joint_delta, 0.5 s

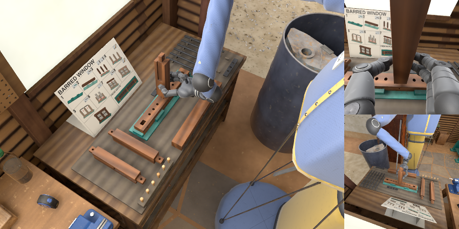R joints 76 25 -133 110 -64 -98 -74, 732 -188 194, 93 -14 -34, -14 -99 1, 38, tips 0 -29 176, 15 32 178, -15 31 178. Torso joints 931. Base. Camera 345 605 1239, 22 -51 -83, -91 -41 0

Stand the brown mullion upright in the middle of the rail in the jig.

R496489489487501502513485t500524490i500480494m500480494 B500500500
